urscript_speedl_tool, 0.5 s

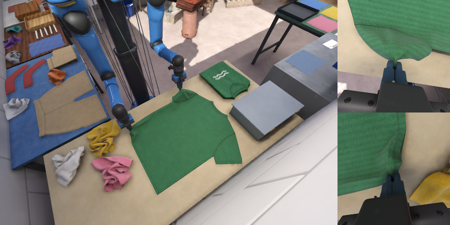R -323 931 454, 0 100 0, -84 0 -54, 5. L 33 878 760, 5 99 -9, -84 0 -54, 6. Base. Camera 1792, -5 85 52, 100 6 0

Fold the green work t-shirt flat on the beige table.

speedl(in_tool([0.047, 0.001, -0.040, 0.00, 0.00, 0.00]), a=5) # right
rq_move(243) # right
speedl(in_tool([0.117, 0.000, -0.072, 0.00, 0.13, 0.00]), a=5) # left
rq_move(235) # left
set_base([0.000, 0.000, 0.000])
